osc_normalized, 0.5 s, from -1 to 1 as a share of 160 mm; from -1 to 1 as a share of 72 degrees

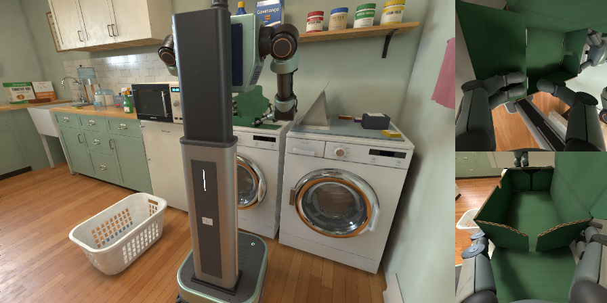R 596 -33 883, 19 89 -41, 98 -19 3, 126, tips 0 -77 145, 12 83 141, -12 77 145. L 608 151 935, -2 -56 -83, -23 -80 55, 16, tips 0 17 129, 12 -16 131, -12 -16 131. Base. Camera -799 -338 1195, 88 33 -35, 35 -94 -3

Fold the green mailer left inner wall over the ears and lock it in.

[0.003, 0.000, -0.002, 0.000, 0.000, 0.000, -0.97, 0.000, 0.014, 0.007, 0.000, -0.003, 0.000, 0.000, -0.012, 0.007, 0.015, 0.045, 0.112, 0.000, 0.000, 0.000, 0.63, 0.000, 0.019, -0.003, 0.000, -0.016, 0.001, 0.000, -0.017, 0.000, 0.000, 0.000, 0.000]
